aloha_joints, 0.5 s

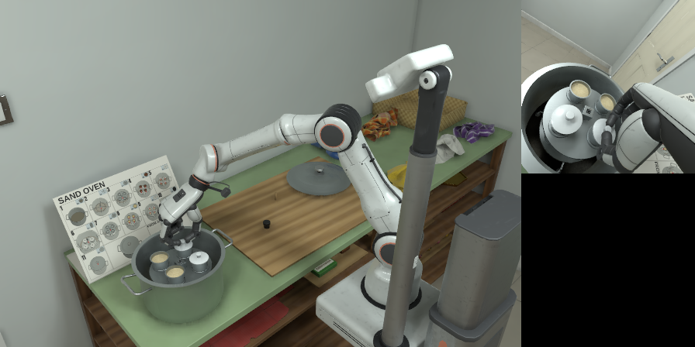R joints -25 25 95 30 53 -96, 575 378 154, 0 1 -100, 19 98 1, 2, tips 25 49 154, 26 81 156, 9 64 89, -14 61 79, -31 59 72. Torso joints 470. Base. Camera -504 925 1110, 67 -54 -51, -64 -77 -2
[-0.438, 0.439, 1.650, 0.531, 0.921, -1.673, 0.02, 0.025, 0.049, 0.154, 0.026, 0.081, 0.156, 0.009, 0.064, 0.089, -0.014, 0.061, 0.079, -0.031, 0.059, 0.072, 0.470, 0.000, 0.000, 0.000]

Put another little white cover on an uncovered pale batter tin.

[-0.438, 0.439, 1.651, 0.534, 0.918, -1.675, 0.05, 0.025, 0.046, 0.155, 0.026, 0.084, 0.155, 0.009, 0.064, 0.089, -0.015, 0.061, 0.079, -0.030, 0.059, 0.072, 0.470, 0.000, 0.000, 0.000]
